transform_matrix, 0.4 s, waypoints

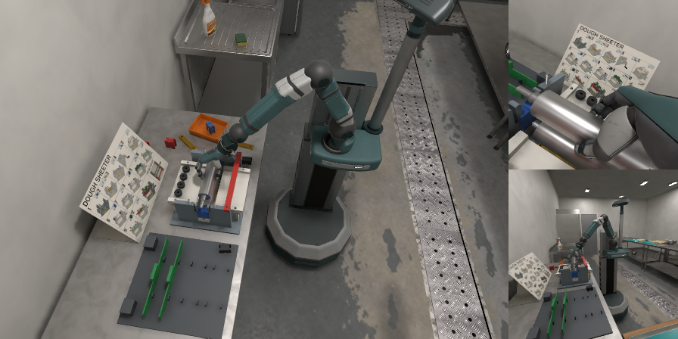R 325 -525 175, 33 0 -94, 0 -100 0, 42, tips 16 18 124, 22 75 125, 5 75 125. Base. Camera 1094 -260 1305, -59 -6 -80, -13 99 2
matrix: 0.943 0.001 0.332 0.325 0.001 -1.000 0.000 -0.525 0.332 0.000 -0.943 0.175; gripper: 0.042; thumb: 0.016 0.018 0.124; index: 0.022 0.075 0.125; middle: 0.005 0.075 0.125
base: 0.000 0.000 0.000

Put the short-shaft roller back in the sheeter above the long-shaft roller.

matrix: 0.944 -0.001 0.331 0.325 -0.001 -1.000 -0.002 -0.525 0.331 0.001 -0.944 0.161; gripper: 0.027; thumb: 0.021 0.062 0.106; index: 0.020 0.045 0.115; middle: 0.005 0.058 0.120
